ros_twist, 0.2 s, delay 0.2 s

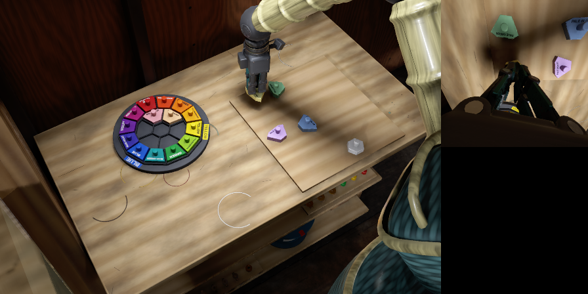R 775 -282 99, 0 -1 -100, -90 45 0, 10. Base. Camera 37 392 1188, 47 -34 -81, -63 -78 -4

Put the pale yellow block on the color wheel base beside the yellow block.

twist: {linear: {x: 0.036, y: 0.116, z: 0.022}, angular: {x: -0.02, y: 0.00, z: 1.15}}
gripper: {position: 0.000}
cmd_vel: {linear: {x: 0.000, y: 0.000}, angular: {z: 0.00}}
